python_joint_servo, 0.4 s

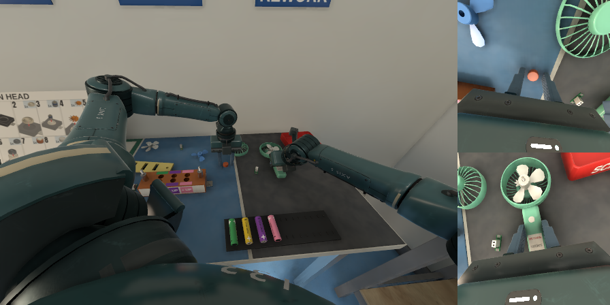R joints 86 -13 -104 55 -103 46 -149, 554 213 21, 40 42 -82, 73 -69 0, 33. L joints 110 69 -125 104 93 -73 80, 424 377 16, -1 1 -100, 73 -68 -1, 35. Torso joints 323. Base. Head 42 39. Camera 92 57 442, 57 52 -63, 67 -74 0
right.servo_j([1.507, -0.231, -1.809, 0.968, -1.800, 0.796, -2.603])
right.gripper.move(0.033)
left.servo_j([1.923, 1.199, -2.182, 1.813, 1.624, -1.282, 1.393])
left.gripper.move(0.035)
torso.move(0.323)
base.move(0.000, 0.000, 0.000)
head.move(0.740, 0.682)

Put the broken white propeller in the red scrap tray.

right.servo_j([1.508, -0.232, -1.809, 0.969, -1.794, 0.805, -2.605])
right.gripper.move(0.001)
left.servo_j([1.965, 1.209, -2.152, 1.820, 1.648, -1.347, 1.388])
left.gripper.move(0.036)
